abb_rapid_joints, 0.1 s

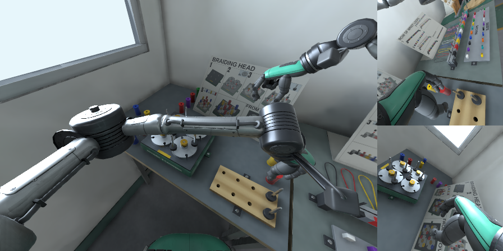R joints 91 68 -67 100 99 -71 -14, 537 -259 219, -1 0 -100, 70 71 -1, 37, tips 15 21 124, 24 73 125, 6 73 125, -10 40 66, -21 39 59. L joints 85 -2 -82 104 61 -68 28, 306 -242 129, 0 0 -100, -24 97 0, 32, tips 15 -23 124, 24 -70 126, 6 -70 125, -10 -40 66, -22 -39 59. Torso joints 216. Base. Head 1 36. Camera 156 1 468, 71 1 -71, 2 -100 0
T_ROB_R: MoveAbsJ [91.0,67.8,-66.8,99.8,98.5,-70.5,-14.2], vmax, fine, tool0;
T_ROB_R: g_MoveTo 37.1;
T_ROB_R: Set_thumb [15.3,20.8,123.9];
T_ROB_R: Set_index [23.6,72.8,125.1];
T_ROB_R: Set_middle [6.3,73.1,125.1];
T_ROB_R: Set_ring [-9.8,40.3,65.8];
T_ROB_R: Set_little [-21.5,39.1,59.4];
T_ROB_L: MoveAbsJ [85.3,-1.6,-81.9,103.5,61.4,-68.4,28.5], vmax, fine, tool0;
T_ROB_L: g_MoveTo 32.0;
T_ROB_L: Set_thumb [14.7,-23.1,124.1];
T_ROB_L: Set_index [23.5,-70.2,125.5];
T_ROB_L: Set_middle [6.2,-70.0,125.1];
T_ROB_L: Set_ring [-9.6,-40.2,65.9];
T_ROB_L: Set_little [-21.5,-39.2,59.4];
Set_torso [216.2];
Set_base [0.0,0.0,0.0];
Set_head [1.0,36.0];

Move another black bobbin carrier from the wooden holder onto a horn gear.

T_ROB_R: MoveAbsJ [90.9,67.8,-66.8,99.8,98.5,-70.4,-14.2], vmax, fine, tool0;
T_ROB_R: g_MoveTo 37.3;
T_ROB_R: Set_thumb [15.4,20.6,124.0];
T_ROB_R: Set_middle [6.3,73.1,125.0];
T_ROB_R: Set_ring [-9.9,40.4,65.5];
T_ROB_R: Set_little [-21.2,39.3,59.2];
T_ROB_L: MoveAbsJ [84.3,-4.7,-84.7,101.7,60.0,-66.3,28.3], vmax, fine, tool0;
T_ROB_L: Set_thumb [14.9,-22.9,124.2];
T_ROB_L: Set_index [23.5,-70.2,125.6];
T_ROB_L: Set_middle [6.2,-70.1,125.2];
T_ROB_L: Set_ring [-9.6,-40.2,65.5];
T_ROB_L: Set_little [-21.5,-38.6,59.6];
Set_torso [217.5];
Set_base [0.0,0.1,0.0];
Set_head [1.1,36.0];
